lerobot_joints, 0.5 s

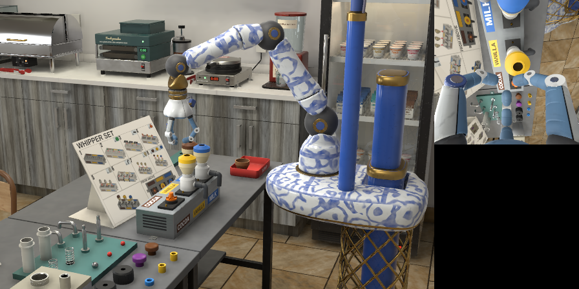R joints -9 27 32 88 -14 69 -101, 469 257 252, 0 1 -100, -81 59 0, 27, tips 0 -24 133, 17 10 133, -18 10 133. Torso joints 539. Base. Camera -353 2005 818, 35 -89 -28, -93 -37 0
{"j1.pos": -8.9, "j2.pos": 26.6, "j3.pos": 31.8, "j4.pos": 88.5, "j5.pos": -14.4, "j6.pos": 68.8, "j7.pos": -100.6, "grip.pos": 19, "thumb_x.pos": 0.0, "thumb_y.pos": -23.5, "thumb_z.pos": 132.6, "index_x.pos": 17.5, "index_y.pos": 10.1, "index_z.pos": 132.7, "middle_x.pos": -17.8, "middle_y.pos": 10.4, "middle_z.pos": 132.6, "t1.pos": 538.8, "forward.pos": 0.0, "left.pos": 0.0, "turn_left.pos": 0.0}

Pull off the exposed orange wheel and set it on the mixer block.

{"j1.pos": -19.7, "j2.pos": 34.7, "j3.pos": 31.7, "j4.pos": 83.1, "j5.pos": -18.8, "j6.pos": 66.8, "j7.pos": -92.4, "grip.pos": 17, "thumb_x.pos": 0.0, "thumb_y.pos": -20.5, "thumb_z.pos": 132.3, "index_x.pos": 16.6, "index_y.pos": 9.4, "index_z.pos": 131.9, "middle_x.pos": -17.6, "middle_y.pos": 10.1, "middle_z.pos": 132.2, "t1.pos": 538.8, "forward.pos": 0.0, "left.pos": 0.1, "turn_left.pos": 0.0}
